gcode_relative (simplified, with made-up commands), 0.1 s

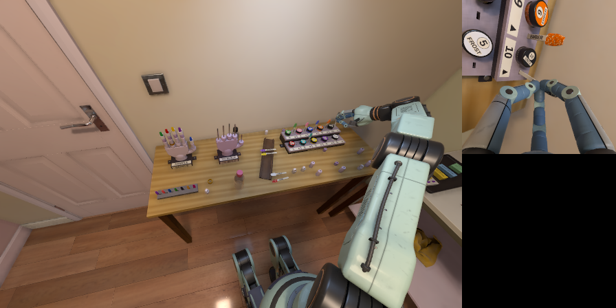R 548 -557 777, 71 14 -69, 70 -29 66, 0, tips 0 -6 147, 7 5 147, -7 5 147. Base. Camera 83 187 1301, 61 -19 -77, -30 -95 0

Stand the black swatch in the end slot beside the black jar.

G91 G1 X-2.9 Y1.2 Z-0.6 A-1.7 B-2.6 C-0.6 S0.0
